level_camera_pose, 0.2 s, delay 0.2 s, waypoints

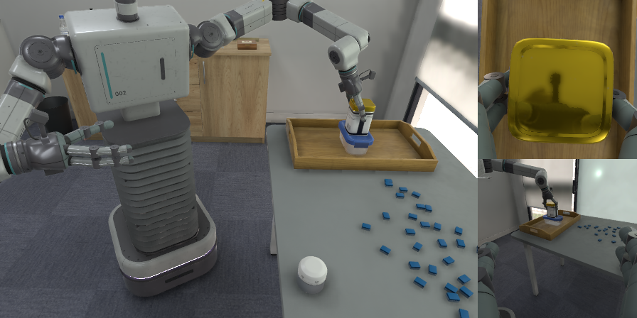R -249 316 539, 85 7 53, 53 -2 -85, 126, tips 0 -75 146, 12 74 147, -12 74 147. L 440 481 1026, 43 90 -1, -4 1 -100, 77, tips 0 49 146, 12 -45 147, -12 -45 147. Camera 1383, 0 56 83, 100 -1 0
R438579385585507553553498415126t500500500i500500500m500500500 L610620506543590499496501400077t500500500i500500500m500500500

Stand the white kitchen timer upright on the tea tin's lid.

R438579385585507553553497415126 L609617506543590499496501400126t500526500i500472499m500472499
